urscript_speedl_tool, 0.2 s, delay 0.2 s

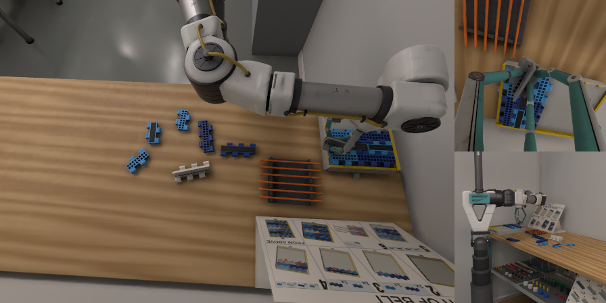R 326 589 246, 0 100 -1, 34 1 94, 24, tips 0 -24 199, 13 8 199, -14 8 199. Base. Camera 682, 0 94 34, 100 0 0

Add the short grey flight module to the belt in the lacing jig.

speedl(in_tool([-0.168, 0.164, 0.001, 0.00, -0.03, -0.40]), a=5)
rq_move(242)
set_thumb([0.000, 0.000, 0.000])
set_index([0.000, 0.000, 0.000])
set_middle([0.000, 0.000, 0.000])
set_base([0.000, 0.000, 0.00])
